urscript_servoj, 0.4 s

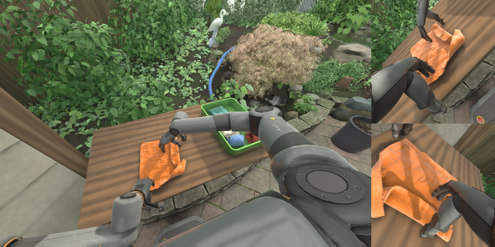R joints 56 47 -79 94 80 -47 -26, 535 -81 29, -4 -20 -98, 17 96 -20, 85, tips 16 -4 124, 28 97 125, 6 98 124, -17 97 121. L joints 38 60 -99 140 -1 -77 96, 306 78 61, -13 3 -99, -97 18 14, 85, tips 17 4 123, 28 -97 125, 6 -98 125, -17 -97 121. Torso joints 706. Base. Camera 124 -26 680, 64 -23 -73, -33 -94 0
servoj([0.9812, 0.8196, -1.3793, 1.6375, 1.4034, -0.8172, -0.4466]) # right
rq_move(29) # right
set_thumb([0.016, -0.004, 0.124]) # right
set_index([0.028, 0.097, 0.125]) # right
set_middle([0.006, 0.098, 0.124]) # right
set_ring([-0.017, 0.097, 0.121]) # right
servoj([0.6669, 1.0512, -1.7299, 2.4497, -0.0182, -1.3488, 1.6823]) # left
rq_move(29) # left
set_thumb([0.017, 0.004, 0.123]) # left
set_index([0.028, -0.097, 0.125]) # left
set_middle([0.006, -0.098, 0.125]) # left
set_ring([-0.017, -0.097, 0.121]) # left
set_torso([0.706])
set_base([0.000, 0.000, 0.0000])

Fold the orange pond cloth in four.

servoj([0.9815, 0.8123, -1.3835, 1.6283, 1.4023, -0.8207, -0.4461]) # right
rq_move(26) # right
set_middle([0.006, 0.100, 0.125]) # right
servoj([0.7250, 1.0706, -1.6793, 2.3964, 0.0386, -1.2863, 1.6791]) # left
rq_move(44) # left
set_thumb([0.017, 0.000, 0.124]) # left
set_index([0.028, -0.095, 0.125]) # left
set_middle([0.006, -0.096, 0.125]) # left
set_ring([-0.017, -0.096, 0.121]) # left
set_torso([0.707])
set_base([0.000, 0.000, -0.0002])
